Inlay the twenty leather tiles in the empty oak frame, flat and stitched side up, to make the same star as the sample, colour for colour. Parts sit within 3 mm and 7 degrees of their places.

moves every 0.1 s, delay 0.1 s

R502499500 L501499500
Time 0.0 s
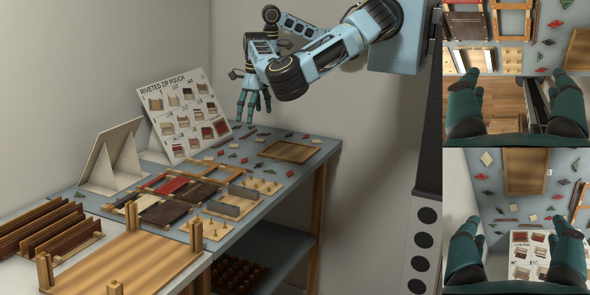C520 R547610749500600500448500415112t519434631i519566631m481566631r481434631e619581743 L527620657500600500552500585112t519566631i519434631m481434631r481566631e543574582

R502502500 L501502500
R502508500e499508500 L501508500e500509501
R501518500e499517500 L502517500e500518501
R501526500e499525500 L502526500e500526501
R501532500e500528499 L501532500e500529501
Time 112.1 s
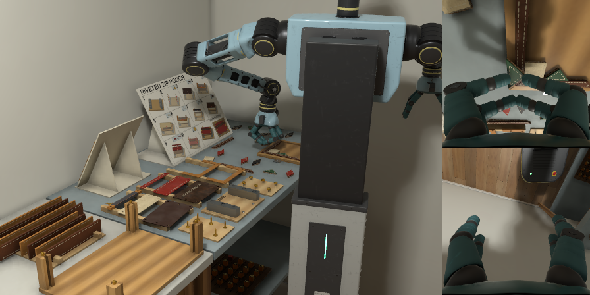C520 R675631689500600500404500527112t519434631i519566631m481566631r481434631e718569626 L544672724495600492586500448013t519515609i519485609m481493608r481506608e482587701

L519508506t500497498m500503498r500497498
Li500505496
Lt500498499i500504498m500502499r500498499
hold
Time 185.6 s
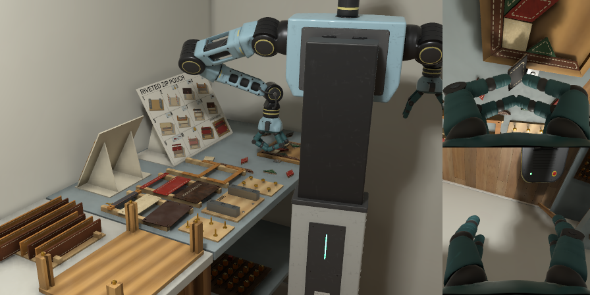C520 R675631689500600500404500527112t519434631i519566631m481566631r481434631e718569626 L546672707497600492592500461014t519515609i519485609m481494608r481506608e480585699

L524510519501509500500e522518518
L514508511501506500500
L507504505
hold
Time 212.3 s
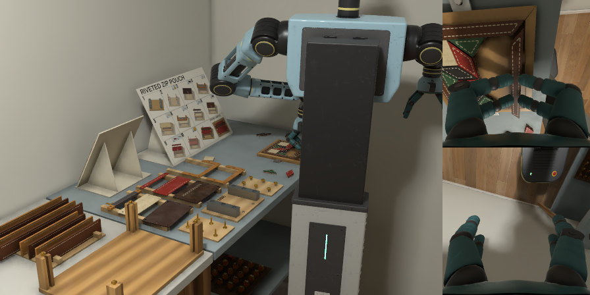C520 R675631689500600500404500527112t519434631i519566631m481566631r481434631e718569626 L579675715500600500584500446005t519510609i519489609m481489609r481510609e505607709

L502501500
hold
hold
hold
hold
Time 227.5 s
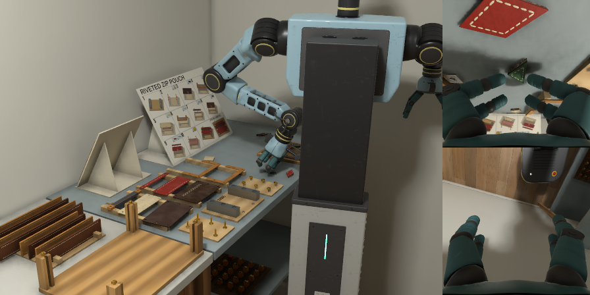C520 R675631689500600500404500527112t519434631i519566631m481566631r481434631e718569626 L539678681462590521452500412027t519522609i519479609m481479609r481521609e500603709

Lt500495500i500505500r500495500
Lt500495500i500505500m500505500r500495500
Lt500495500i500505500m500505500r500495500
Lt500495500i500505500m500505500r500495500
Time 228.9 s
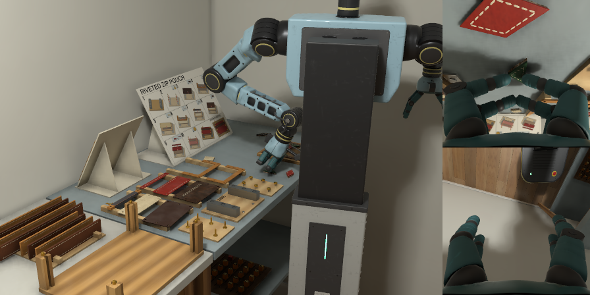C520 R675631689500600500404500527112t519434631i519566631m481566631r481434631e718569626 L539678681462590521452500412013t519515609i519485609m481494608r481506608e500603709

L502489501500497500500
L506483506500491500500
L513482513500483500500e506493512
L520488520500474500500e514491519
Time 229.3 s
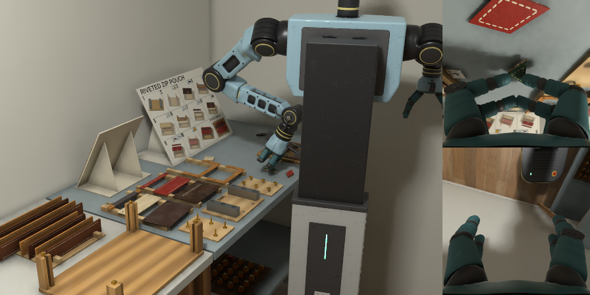C520 R675631689500600500404500527112t519434631i519566631m481566631r481434631e718569626 L540675682461590519456500410013t519515609i519485610m481494607r481506607e500602710

L526494525500467500500e518492521
L530497530500461500500i500507495m500503498r500497498
L532498532500459500500r500496498
L532499533500457500500i500508494
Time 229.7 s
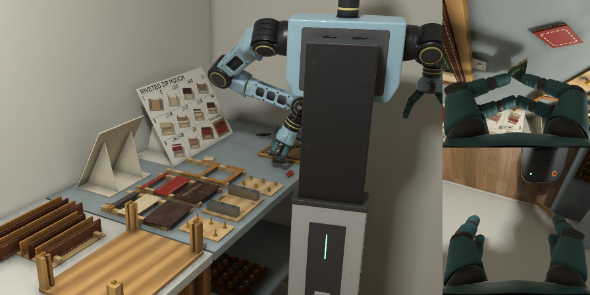C520 R675631689500600500404500527112t519434631i519566631m481566631r481434631e718569626 L547672689457590505489500401013t519515609i519485610m481494607r481506607e504600716

L532500532500457500500
L531500533500457499500m500504497
L532499533500457499500t500497499i500504498m500505497r500495497
L531499533501457499500i500502500
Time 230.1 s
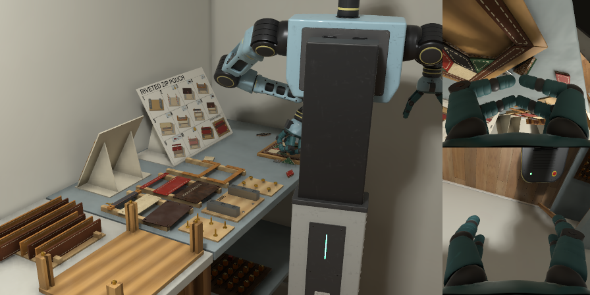C520 R675631689500600500404500527112t519434631i519566631m481566631r481434631e718569626 L560672701460590481544500410002t519510607i519492605m481494607r481506608e509600718

L529500530501461499500t500497503i500501505m500502502r500498502
L524502525501467499500
L517504519501475499500t500497502i500502504r500498501
L509504511501485500500t500499500i500500501m500501499r500498499
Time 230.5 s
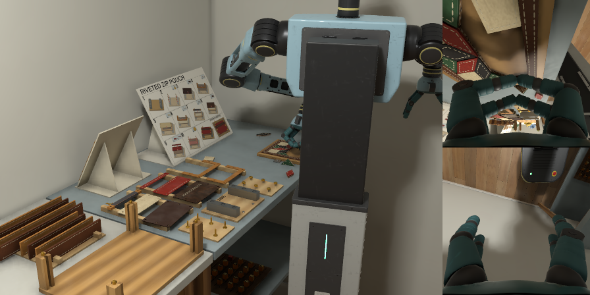C520 R675631689500600500404500527112t519434631i519566631m481566631r481434631e718569626 L570672711473590466578500438000t519508609i519493609m481493610r481506610e513602719

Lt500498498i500503498m500505496r500495496
L501501500m500505497r500495497
L500500499500500499500
Li500502499
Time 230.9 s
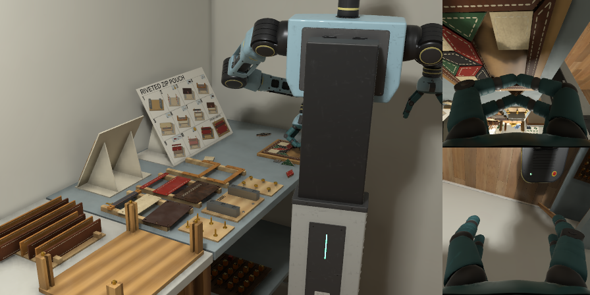C520 R675631689500600500404500527112t519434631i519566631m481566631r481434631e718569626 L572673713476590464584501445000t519507609i519494608m481494610r481506610e513602719

Lm500503497r500497497
Lm500503497
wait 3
Lm500502498r500497498
Lr500498498
Li500501499
hold
hold
L499497499t500501500i500499500m500500499r500500499
L499495499t500508501i500492501m500491500r500509500
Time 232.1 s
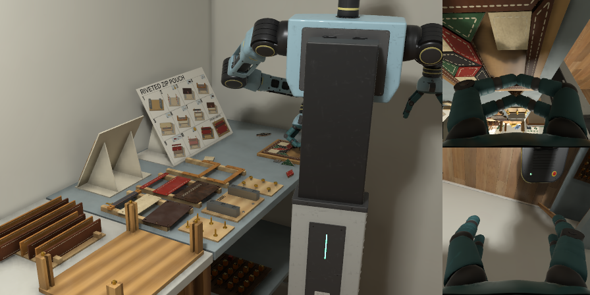C520 R675631689500600500404500527112t519434631i519566631m481566631r481434631e718569626 L572673713476590463584500445000t519507609i519494608m481494609r481506609e513602719

L499493499t500513500i500484501m500483500r500518500
L499493500t500516500i500483500m500481500r500519500
L499495500t500512500i500487500
Lm500493500r500507500
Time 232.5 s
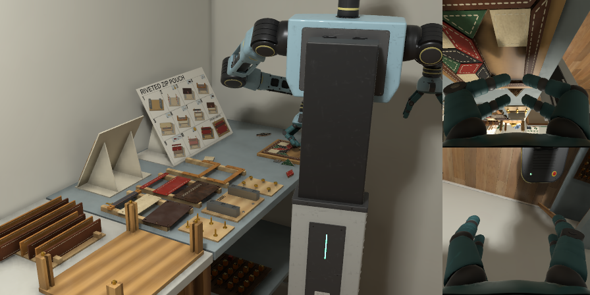C520 R675631689500600500404500527112t519434631i519566631m481566631r481434631e718569626 L572671713476590464584500445020t519518609i519482609m481481609r481519610e512601719

Lm500498500r500502500
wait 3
Lm500501500r500499500
hold
hold
L497499496501506499500t500495500i500505500m500505500r500495500
L494499493503514498500
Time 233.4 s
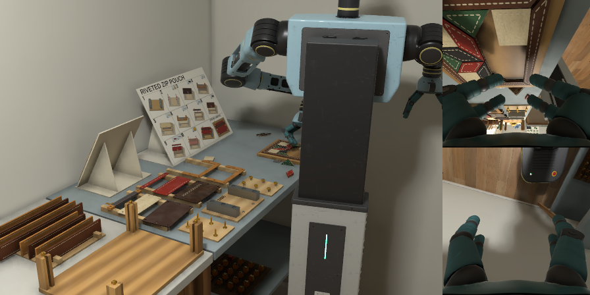C520 R675631689500600500404500527112t519434631i519566631m481566631r481434631e718569626 L572670713476590464583500445034t519525609i519475609m481476609r481524609e512601719

L490499488505524496500t500495500i500505500m500505500r500495500
L486500485506532495500t500495500i500505500m500505500r500495500
L483500481506539493500t500499499i500501499m500501499r500499499
L481499479506543492500t500497499i500504498m500504498r500496498
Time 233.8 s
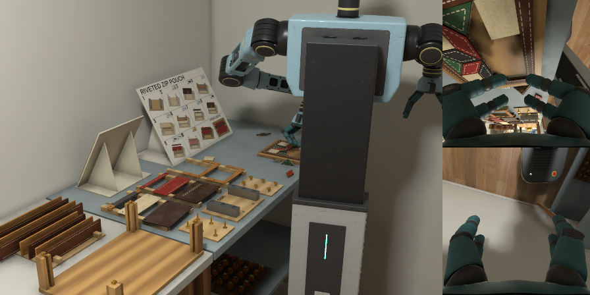C520 R675631689500600500404500527112t519434631i519566631m481566631r481434631e718569626 L569670710472592474569500427023t519519609i519480609m481481609r481519609e511600719

L480499478505545490500t500499499i500501499m500501499r500498499
L479499479503546489500t500497499i500504498m500504498r500496498
L479499479501546489500t500499501i500501501m500501501r500499501
L480500479500545490500t500499500i500501500m500501500r500499500
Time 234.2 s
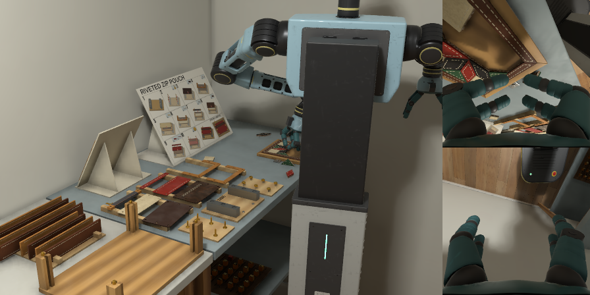C520 R675631689500600500404500527112t519434631i519566631m481566631r481434631e718569626 L563670704475597494524500403018t519517608i519483608m481483608r481516608e504597717

L482504482499539491500t500501501i500499501m500499501r500501501
L485508485499532492500t500500501i500500501m500500501
L490509490499522495500
L493508493499514497500m500500501r500500501
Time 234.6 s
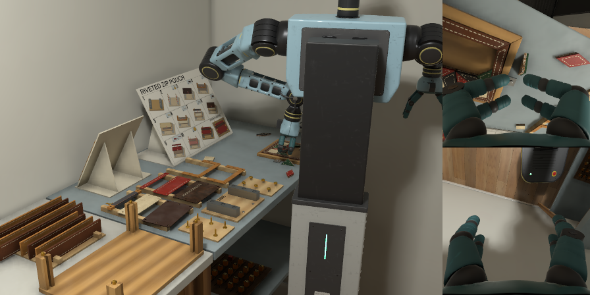C520 R675631689500600500404500527112t519434631i519566631m481566631r481434631e718569626 L557671698485599504476500403017t519517609i519483608m481484608r481516608e495592714

hold
hold
hold
hold
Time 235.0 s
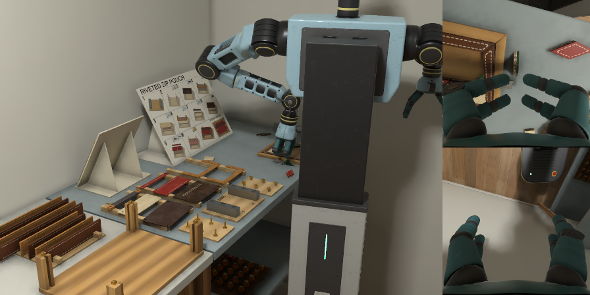C520 R675631689500600500404500527112t519434631i519566631m481566631r481434631e718569626 L555674697488599504465500406016t519516610i519484609m481484609r481516609e493591712

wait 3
L500503500500503499500
L500507500500505499500
L500511500500505500500
L499512499
L499510499500501500500
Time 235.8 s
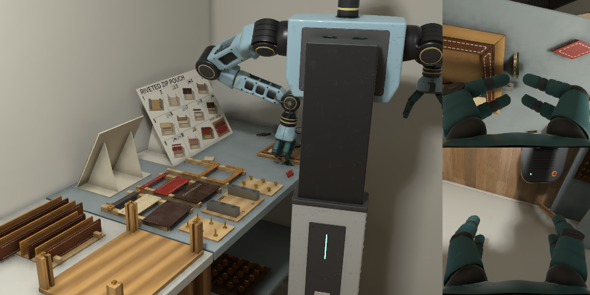C520 R675631689500600500404500527112t519434631i519566631m481566631r481434631e718569626 L556676697489599505460500408016t519516610i519484609m481484609r481516609e494592712

L499508499
L500505499
L500503499
hold
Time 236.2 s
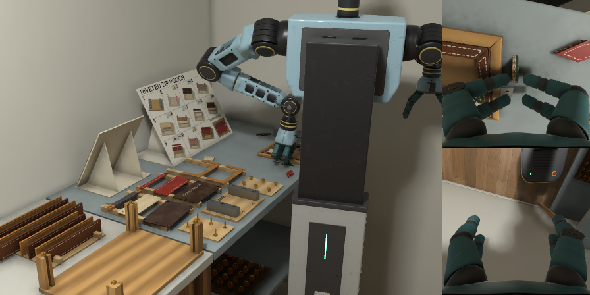C520 R675631689500600500404500527112t519434631i519566631m481566631r481434631e718569626 L555679697489599505460500408016t519516610i519484609m481484609r481516609e494593712

hold
hold
Lt500494500i500505500m500505500r500495500
L499500500
Li500505500m500505500r500495500
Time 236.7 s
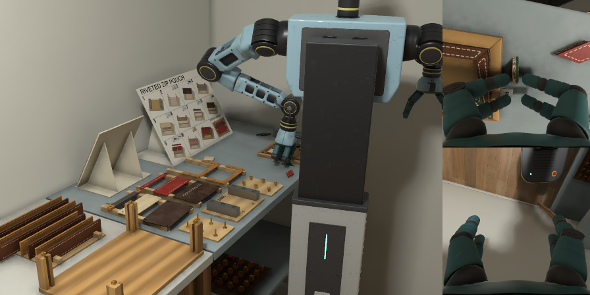C520 R675631689500600500404500527112t519434631i519566631m481566631r481434631e718569626 L556679697489599505460500408012t519514610i519485609m481486609r481514609e494593712

Lt500494499i500505500m500505500r500495500
Lt500494499i500505500m500505500r500495500
Lt500500499i500499500m500505500r500495500
Li500500499m500505500r500495500
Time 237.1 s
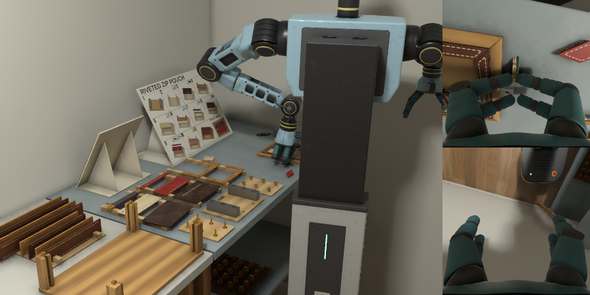C520 R675631689500600500404500527112t519434631i519566631m481566631r481434631e718569626 L555679697489599505460500408004t519508610i519489610m481491609r481508609e494593712

Lt500498498i500504497m500501498r500499498
Lt500495498i500506496m500502497r500498497
Li500506497
L500498499
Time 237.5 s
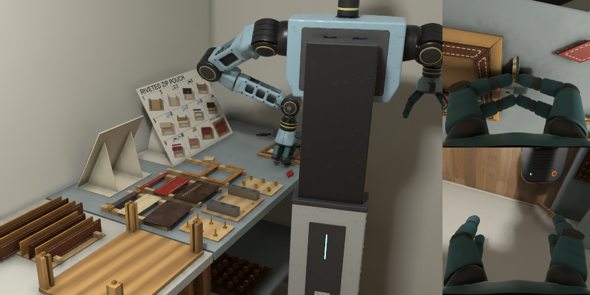C520 R675631689500600500404500527112t519434631i519566631m481566631r481434631e718569626 L555679697489599505460500408003t519509609i519489609m481493608r481507608e494593712

L500494499
L500491499
L499489499
L495491499
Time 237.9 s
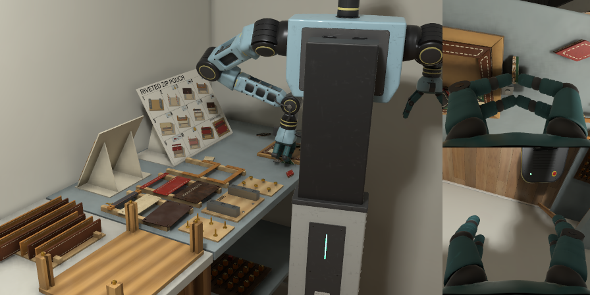C520 R675631689500600500404500527112t519434631i519566631m481566631r481434631e718569626 L556677697489599505460500408003t519508609i519489609m481493608r481506608e494592712

L487495500
L476498501
L464499503
L454500504
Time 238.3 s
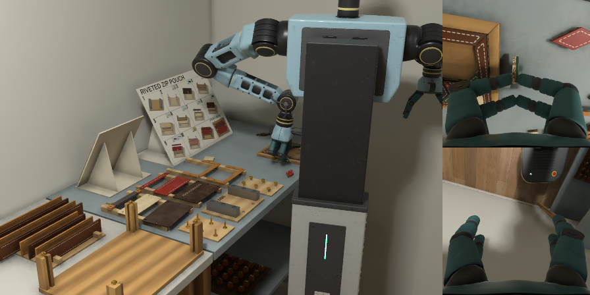C520 R675631689500600500404500527112t519434631i519566631m481566631r481434631e718569626 L551675698489599505460500408003t519508609i519489609m481493608r481506608e490590711

L447500505
L448500504
L455499504
L466502503
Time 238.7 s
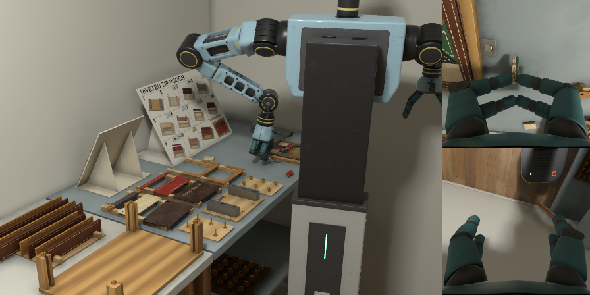C520 R675631689500600500404500527112t519434631i519566631m481566631r481434631e718569626 L534675700490599505460500408003t519508609i519489609m481493608r481506608e478579700

L478508502
L487511501
L494510500
hold
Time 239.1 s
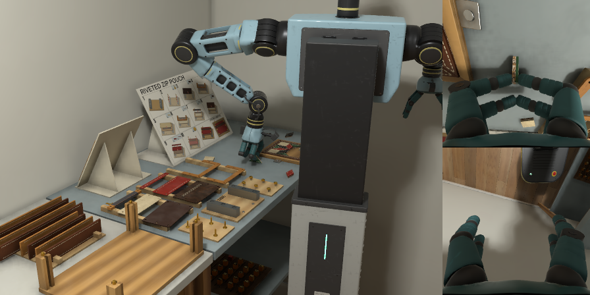C520 R675631689500600500404500527112t519434631i519566631m481566631r481434631e718569626 L527678700489599505460500408003t519508609i519489609m481493608r481506608e474574694

L499503499
hold
hold
hold
Lt500498499i500504498
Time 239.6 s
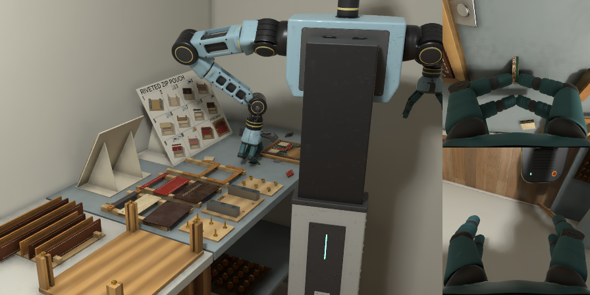C520 R675631689500600500404500527112t519434631i519566631m481566631r481434631e718569626 L526679701489599505460500408003t519508609i519489609m481493608r481506608e474575695

L501499500t500499500i500501500m500501500r500499500
L501499502t500501500i500499500m500499500r500501500
L502499504t500503500i500497500m500496500r500504500
L502499506t500505500i500495500m500494500r500506500
L503499507t500516499i500485500m500484501r500516501
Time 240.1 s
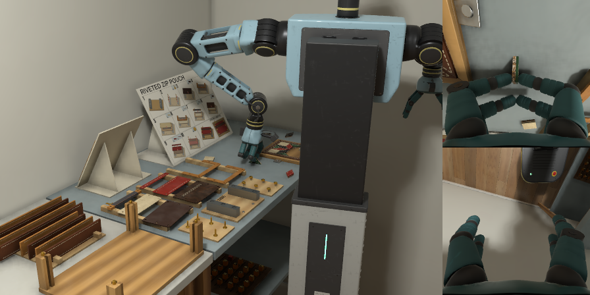C520 R675631689500600500404500527112t519434631i519566631m481566631r481434631e718569626 L527679702489599505460500408009t519511610i519486610m481491608r481509608e475575695

L503499507i500488499m500485501r500515501
L503500506t500510499i500492499
L503500506t500503500i500498499
L503500507
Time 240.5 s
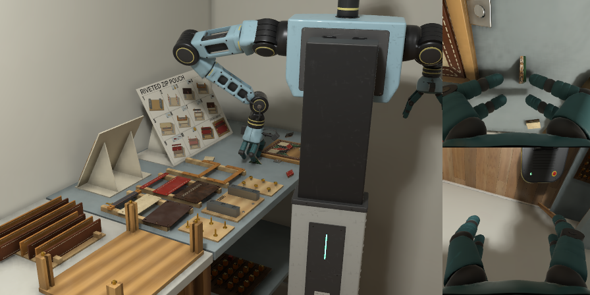C520 R675631689500600500404500527112t519434631i519566631m481566631r481434631e718569626 L528679704489599505460500408033t519525609i519475609m481477609r481523609e475575696

L503499507
L503498507
L502494504
L500490499
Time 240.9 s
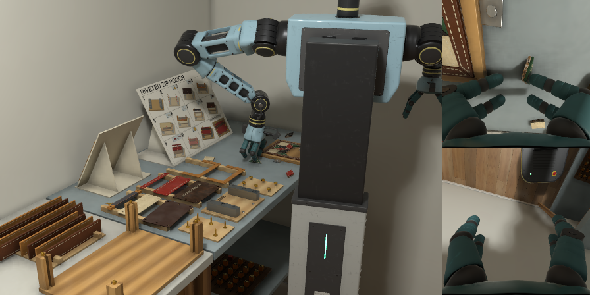C520 R675631689500600500404500527112t519434631i519566631m481566631r481434631e718569626 L529678707489599505460500408033t519525609i519475609m481476609r481524609e476576697

L497488494500500498500
L496489491499500497500
L497492492
hold
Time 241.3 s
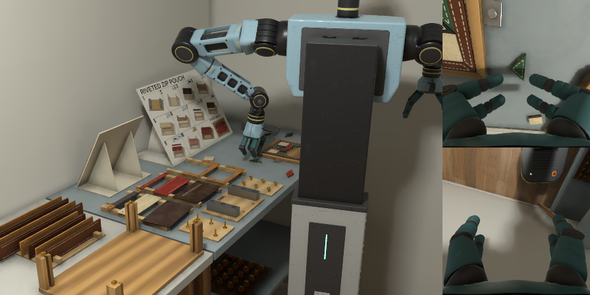C520 R675631689500600500404500527112t519434631i519566631m481566631r481434631e718569626 L528674705491600504460500408033t519525609i519475609m481476609r481524609e474572694

hold
hold
hold
L499500499
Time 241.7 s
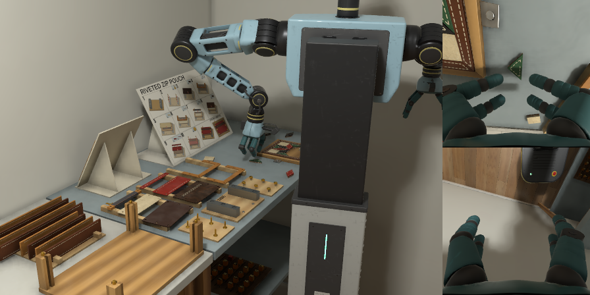C520 R675631689500600500404500527112t519434631i519566631m481566631r481434631e718569626 L528674705492600504460500408033t519525609i519475609m481476609r481524609e473572693

hold
hold
hold
L500503500t500499500i500501500
L501507501500501500500t500498499i500503499m500503499r500497499
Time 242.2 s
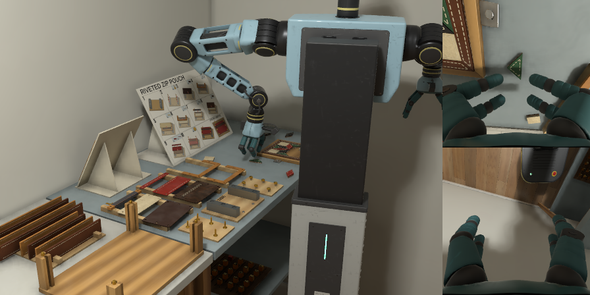C520 R675631689500600500404500527112t519434631i519566631m481566631r481434631e718569626 L528674705492600504460500408033t519524609i519475609m481476609r481524609e473572693

L500511501t500497500i500503500m500503500r500497500
L500512500t500498499i500503499m500503499r500497499
L500511500t500500501i500501500m500500501r500500501
L500509499t500499500m500500501r500500501
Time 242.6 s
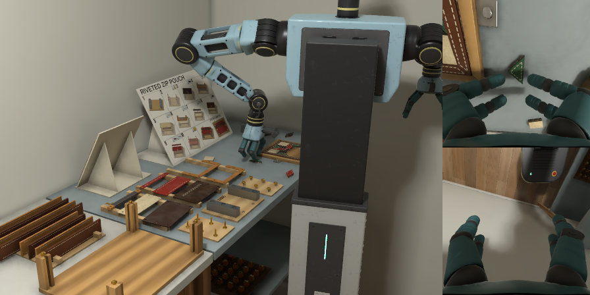C520 R675631689500600500404500527112t519434631i519566631m481566631r481434631e718569626 L528678705492600504459500409028t519522609i519478609m481478608r481522609e474574695

L500506499
Lt500499500
L500502499
hold
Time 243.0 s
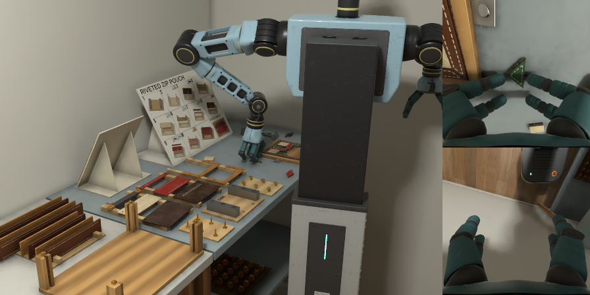C520 R675631689500600500404500527112t519434631i519566631m481566631r481434631e718569626 L528680705492600504459500409027t519521609i519478609m481478609r481522610e475575696

hold
hold
Lt500495500i500505501m500505500r500494500
Li500505501
Lt500495500i500505500m500505500
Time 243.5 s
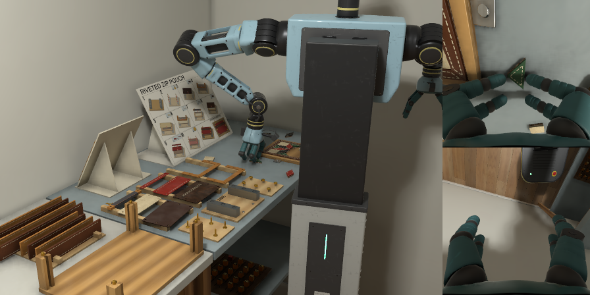C520 R675631689500600500404500527112t519434631i519566631m481566631r481434631e718569626 L528680705492600504459500409023t519519609i519480609m481480610r481520610e475576696

Lt500495500i500505500m500505500r500494500
Lt500495500i500506500m500505500r500494500
Lt500501500i500500499m500505500
Lt500502500m500505500r500494500
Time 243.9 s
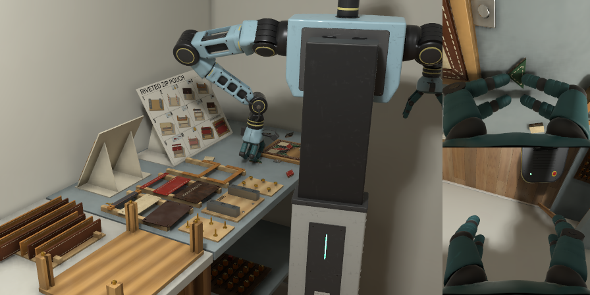C520 R675631689500600500404500527112t519434631i519566631m481566631r481434631e718569626 L528680705492600504459500409014t519514610i519484610m481486609r481513610e475575696

Li500499499m500505499r500494499
Lm500505500
Lm500505500r500495500
Lm500505500
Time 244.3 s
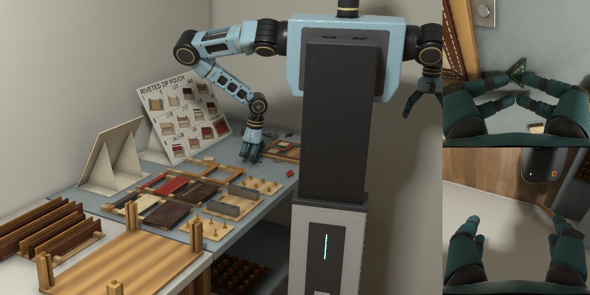C520 R675631689500600500404500527112t519434631i519566631m481566631r481434631e718569626 L528680705492600504459500409016t519516609i519483609m481491609r481507609e475576696

Lt500499499i500501500m500501499r500499499
Lt500497498i500504498m500502497r500498497
Lm500502497
L500499499t500498499i500503499r500498498
L500496499
L501491500500499500500
